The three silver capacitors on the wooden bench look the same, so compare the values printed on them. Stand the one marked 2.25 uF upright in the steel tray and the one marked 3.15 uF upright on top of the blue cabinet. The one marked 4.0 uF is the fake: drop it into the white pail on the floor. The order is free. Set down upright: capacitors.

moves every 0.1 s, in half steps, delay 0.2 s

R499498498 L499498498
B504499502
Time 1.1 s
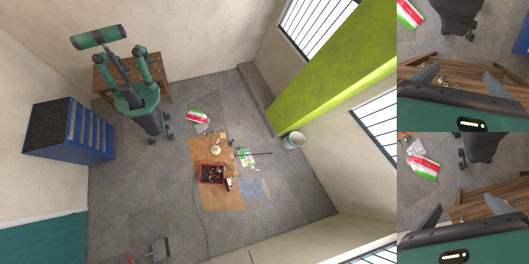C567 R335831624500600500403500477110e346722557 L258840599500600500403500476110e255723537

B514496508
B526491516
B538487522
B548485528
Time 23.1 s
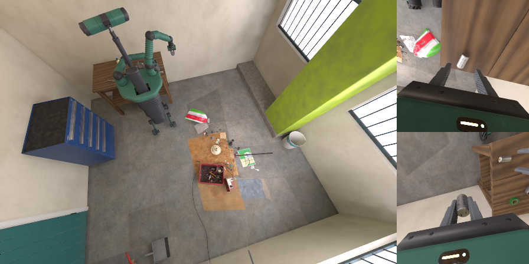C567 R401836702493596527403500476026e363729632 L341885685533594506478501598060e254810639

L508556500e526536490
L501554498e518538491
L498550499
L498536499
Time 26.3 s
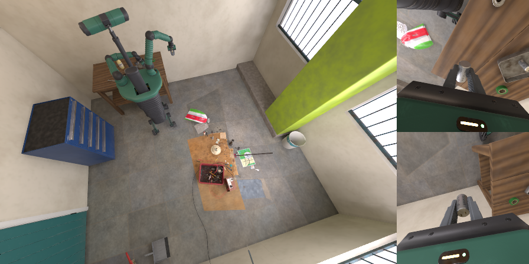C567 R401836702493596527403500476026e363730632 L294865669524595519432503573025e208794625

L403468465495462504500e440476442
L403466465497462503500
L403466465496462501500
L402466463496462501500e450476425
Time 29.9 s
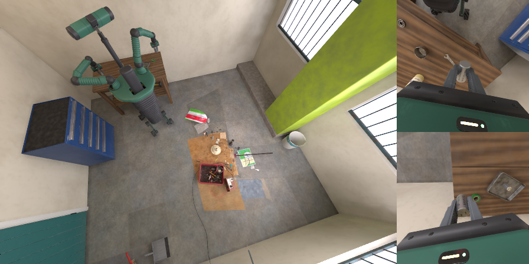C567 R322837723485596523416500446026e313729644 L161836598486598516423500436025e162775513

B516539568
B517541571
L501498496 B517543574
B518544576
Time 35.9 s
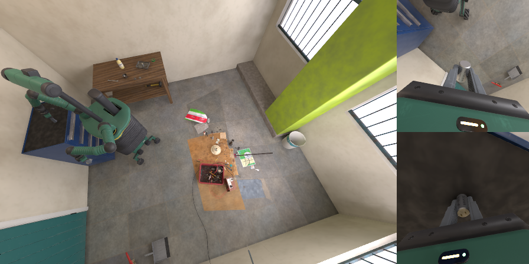C567 R055857440481596480572500430026e126739449 L219837314487598483579500439025e305775334

hold
hold
hold
hold
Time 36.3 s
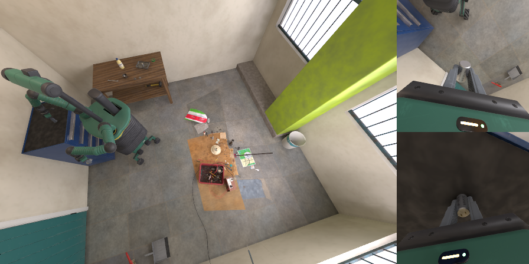C567 R056857440481596480572500430026e127739449 L219837314487598483579500439025e305775334

hold
R500498500500500500529
hold
hold
hold
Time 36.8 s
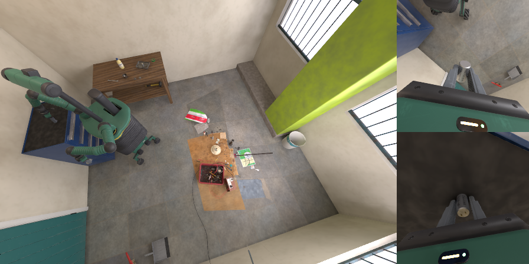C567 R055857440481596480572500430048e126739449 L219837314487598483580500439025e305775334

R503490503
R505468505
R505442505
R509418504
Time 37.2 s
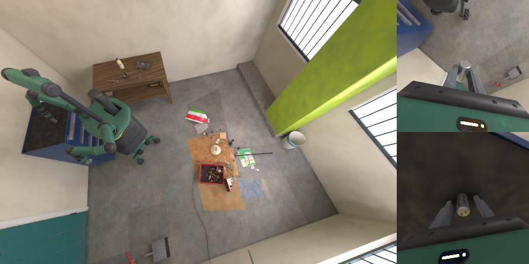C567 R055855440481596480572500430055e128738449 L219837314487598483580500439025e305775334

R518408499
R539424475501496498500
R559448450503494497500
R571472434505494496500
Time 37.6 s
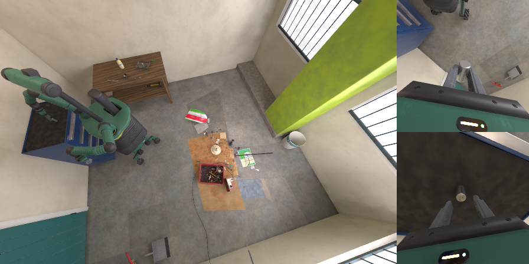C567 R061837437481596480573500431055e138731447 L219837314487598483580500439025e305775334

R575486427505494495500
R576492424505492495500
R577494426505492495500
R575494427505492495500
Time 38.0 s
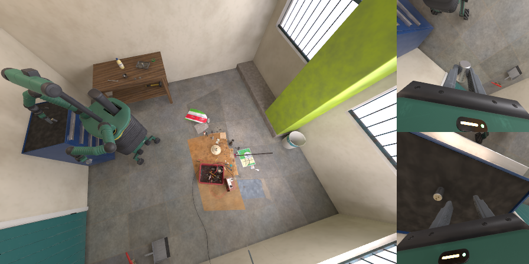C567 R075835423484597483575501434055e150725443 L219837314487598483580500439025e305775334

R575492427505492495500
R575492427505494495500
R575492427505494495500
R575492427505492495500
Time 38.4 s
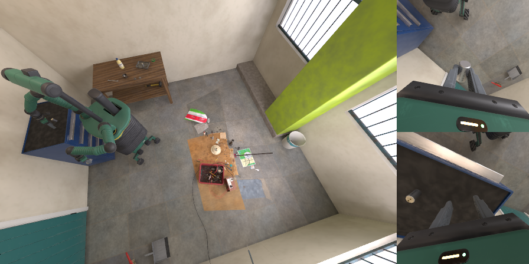C567 R090834408488598486579501438055e159723440 L219837314487598483580500439025e305775334

R575492427505492495500
R575494427505492495500
R573494427505494495500
R570492430503494495500
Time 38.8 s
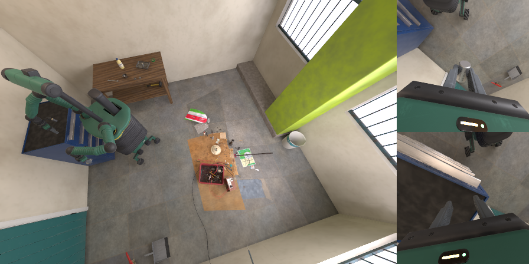C567 R108833390492599490582501443055e164722438 L219837314487598483580500439025e305775334

R564492438503494495500
R550494455503494495500
R533496470
R515498485
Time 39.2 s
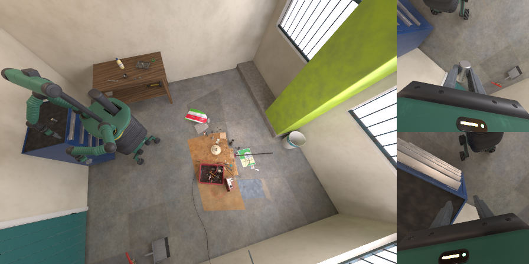C567 R120832377495600493584501446055e165722435 L219837314487598483580500439025e305775334

hold
hold
hold
hold
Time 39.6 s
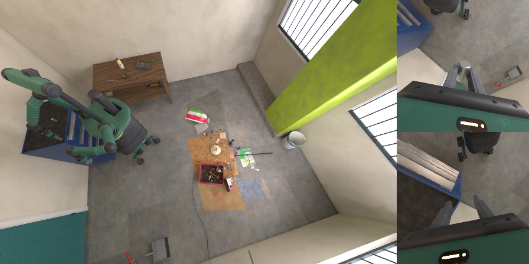C567 R122832376495600493584500446055e165722434 L219837314487598484579500439025e305775334

hold
R497498505
R495498505
hold
hold
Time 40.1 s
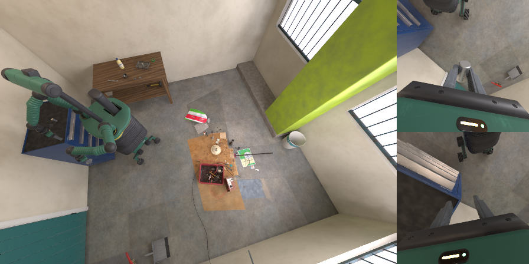C567 R121832376495600493584500446055e165722434 L219837314487598484580500439025e305775334

hold
B501501501
B504504504
B509508510
B514514517
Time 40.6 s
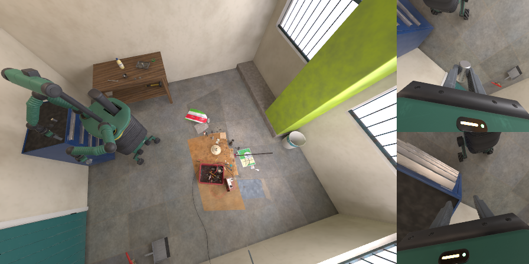C567 R121832375495600492585500447055e165722433 L220836314487598483580500440025e306775333

B519519523
B524524528
B528529533
B532533538
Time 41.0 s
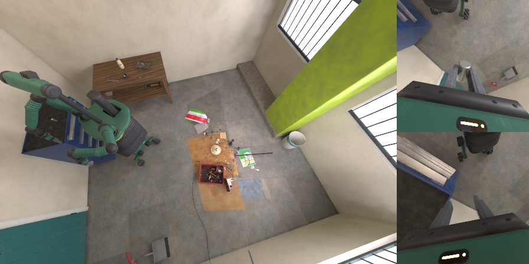C567 R127832358496600492588500453055e168722418 L230836303489598482584500445025e315775328

B536537543
B539540547
B542544551
B545546554
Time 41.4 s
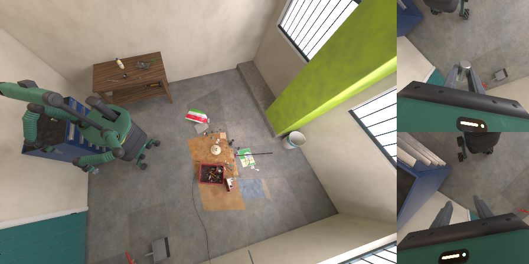C567 R141832329497600492593500463055e176722389 L249836285491598481589500455025e333775319

B546549556
B547550558
B548551559
B549552559
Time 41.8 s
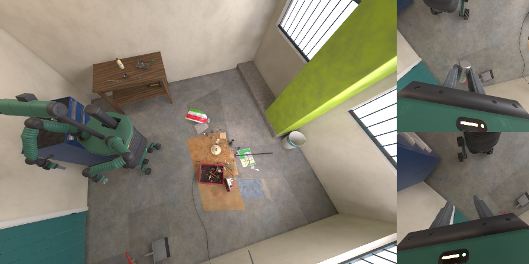C567 R168832288498600492598500479055e192722353 L281837263494598480595500470025e359775311

B549552559
B548551559
B547549557
B545548555
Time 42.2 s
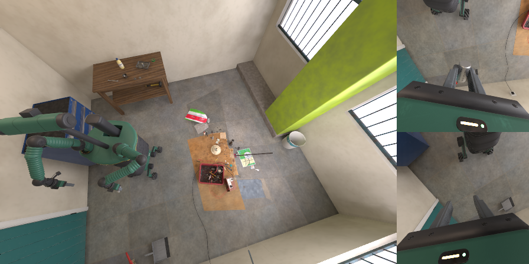C567 R204832250500600491600500497055e216722318 L320837246498598479599500488025e388775307

B543545552
B540542549
B537539545
B534535541
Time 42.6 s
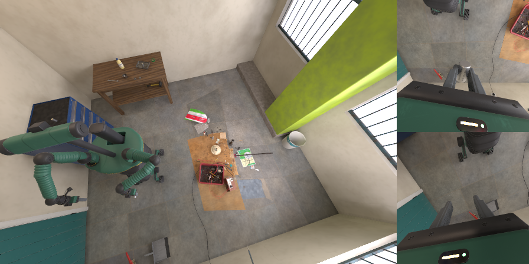C567 R243832221501600492599500513055e242722291 L358837237501598479600500505025e414775308

B531530536
B526526531
B521522526
R493498504 B516517520
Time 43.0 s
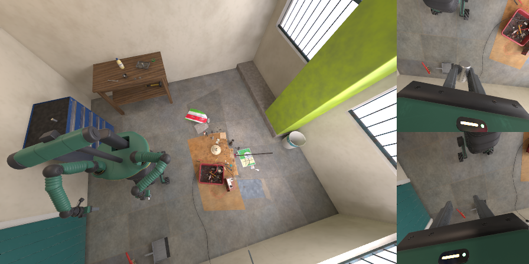C567 R277832203502600492597500526055e263722275 L389837234503598480598500518025e431775311

B512511513
B507506507
hold
B503500503
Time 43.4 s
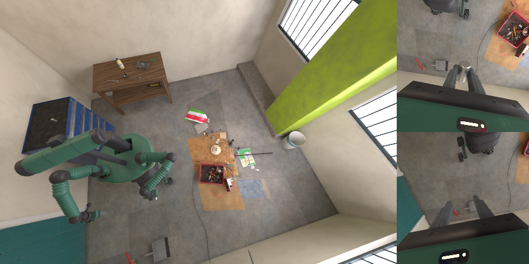C567 R289832199502600492595500530055e272722269 L399837234504598480598501522025e438775312

B508500505
B514501508
B519502512
B523502515
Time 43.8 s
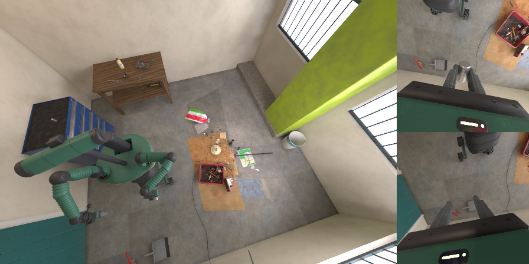C567 R290832196503600491595500532055e274722265 L400836233505598479597500524025e440775311

B528502517
B533503520
B537503524
B541504526
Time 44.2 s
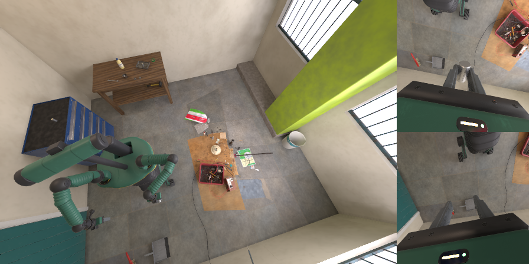C567 R301832185503600492593500536055e281722252 L409837227506598480596500528025e445775307

B545504528
B548505531
B552505534
B556506536
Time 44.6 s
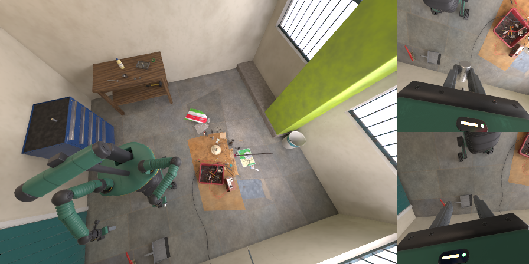C567 R322832165504600492589500545055e295722232 L426837217508598481593500537025e453775301

B559506537
B562507539
B564507541
B566507542
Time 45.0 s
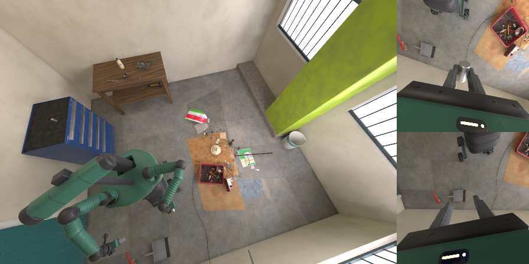C567 R350832143505600493584500555055e316722207 L447837207510598482588500547025e465775293

B568508544
B570508545
B572508545
B573508546
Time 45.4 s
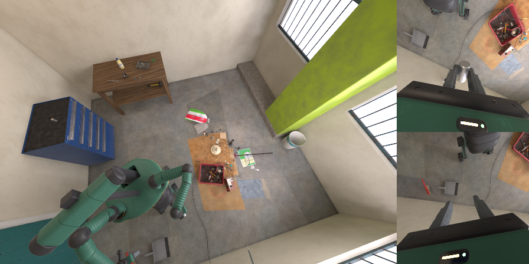C567 R381832125506600493577500564055e343722181 L470836199512598483582500557025e479775287

B573508547
B573508547
B574509547
B573509547
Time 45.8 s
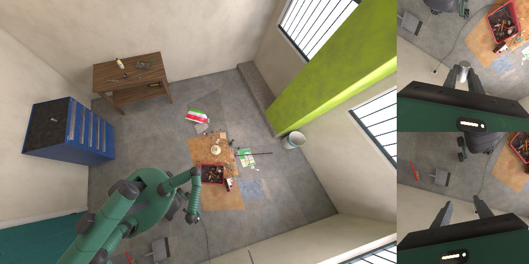C567 R422832107506600494567500574055e376722158 L499837194514598485573500568025e496775282

B572508546
B572508546
B571508545
B569508544
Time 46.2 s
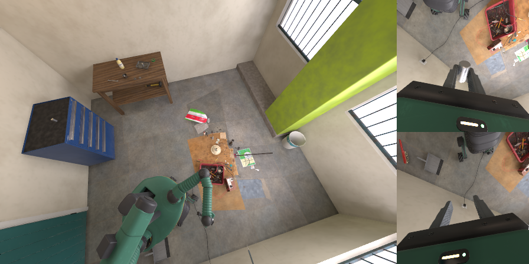C567 R464832096507600495555500583055e412722140 L529837193516598487562500578025e513775279

B567507543
B566508541
B563507540
B560507538
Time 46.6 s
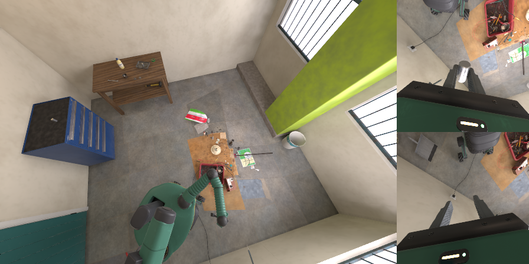C567 R510832090508600497542500591055e448722127 L559836196518598490550500587025e529775279

B557506536
B553505534
B550504532
B546504530
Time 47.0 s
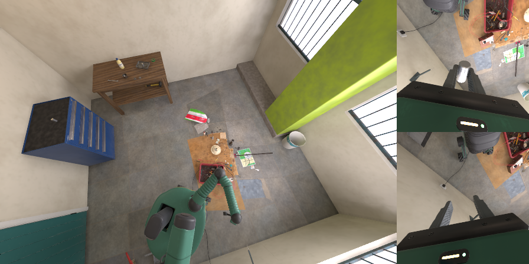C567 R542832092508600497533500594055e479722121 L581837201519598491541500591025e543775281

B542504527
B538504524
B534504522
B530503519
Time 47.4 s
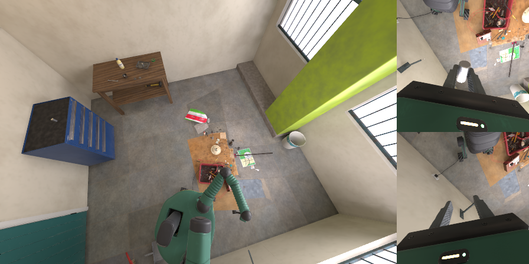C567 R569832094508600498525500597055e503722118 L597837206520598493533500594025e553775283

B525502516
B520501513
B516501510
B511501507
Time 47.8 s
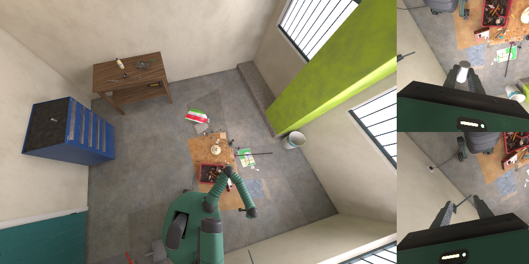C567 R587832098508600498519500598055e517722117 L609837212520598494527500596025e558775285

B506501504
hold
hold
hold
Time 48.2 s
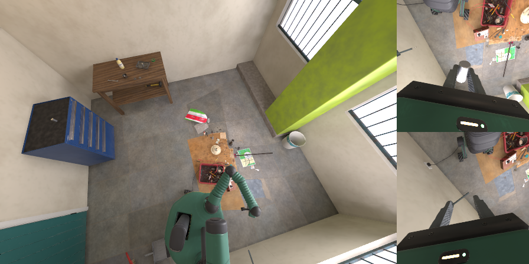C567 R591832099508600499517500598055e521722117 L612837213520598495526500597025e560775285

hold
hold
hold
hold
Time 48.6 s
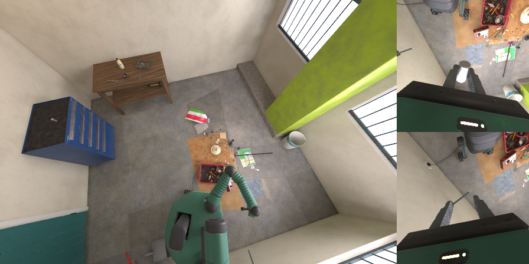C567 R591832099509600499517500598055e521722117 L611837213520598495526500597025e560775285

hold
B507499502
B520497506
B533495509
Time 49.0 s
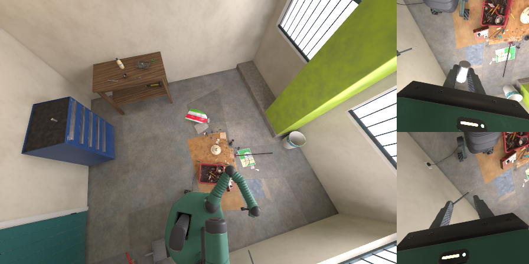C567 R592831099509600498517500599055e522722117 L612836213521598495525500597025e561775285

B544493512
B553491515
B558491516
B558492516
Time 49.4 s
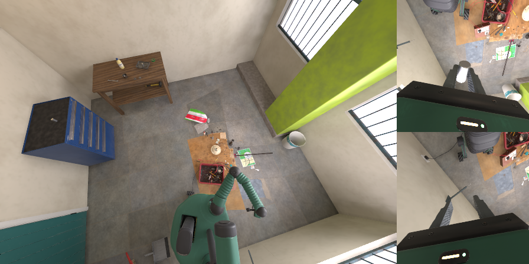C567 R612832096509600499514500599055e542722112 L628836211521598495522500598025e574775281

B553492515
B544493513
B533495509
B519497505
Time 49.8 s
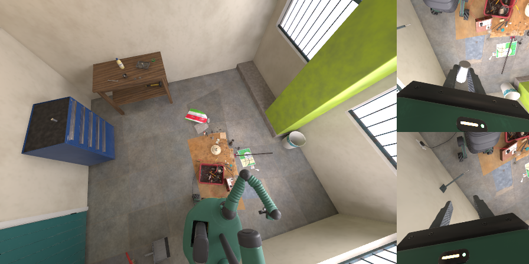C567 R641832094508600499509500600055e567722107 L651837209520598497517500599025e592775277

B508499502
B508501503
B516502505
B526502508
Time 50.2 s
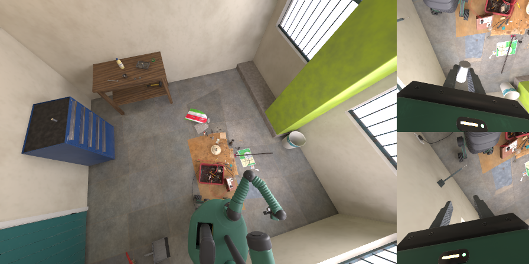C567 R645831094509600499508500600055e573722106 L654836210521598497516500599025e596775277

B536503511
B544504513
B552504514
B558505517
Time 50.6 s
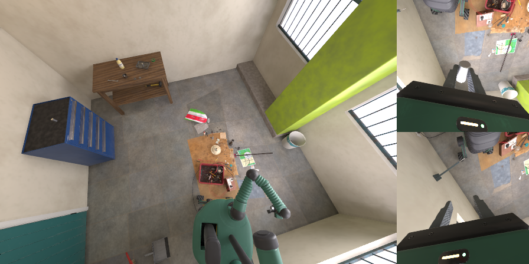C567 R665832098509600500504500600055e590722107 L670836214521598498513500599025e608775279

B562506519
B565506519
B567506520
B568506520
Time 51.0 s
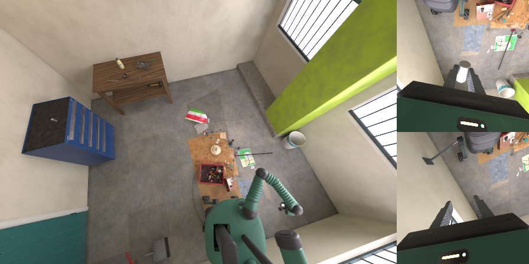C567 R692832104509600500499500600055e620722110 L691836221521598498508500600025e628776283

B567506520
B564506519
B559505518
B554504516
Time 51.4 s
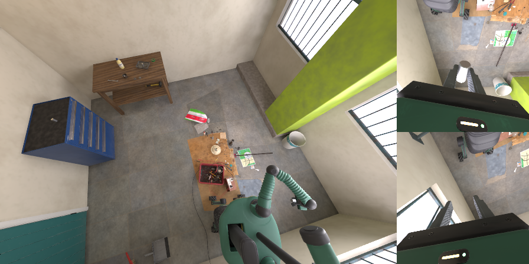C567 R725832114509600501493500600055e652722116 L717837230521598500502500600025e650776288

B548504514
B540504512
B531503510
B523502507
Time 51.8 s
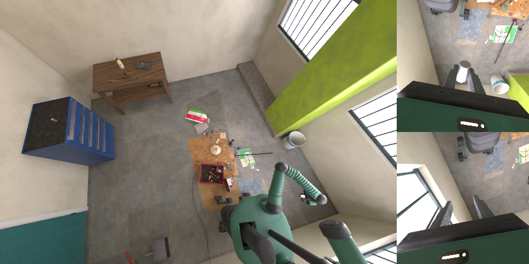C567 R751832123508600501488500599055e675722121 L737837239520598501497500600025e665775293

B513501504
B505500502
B506500501
B513500503
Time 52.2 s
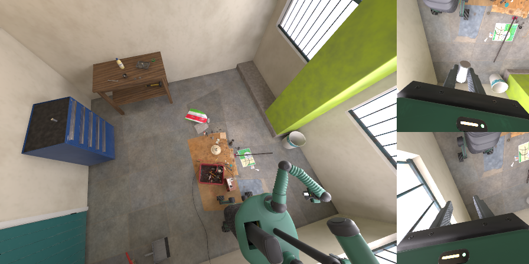C567 R756832126508600501487500599055e682722123 L741837241521598501496500600025e670775295

B522501505
B530501506
B537501508
B544502510
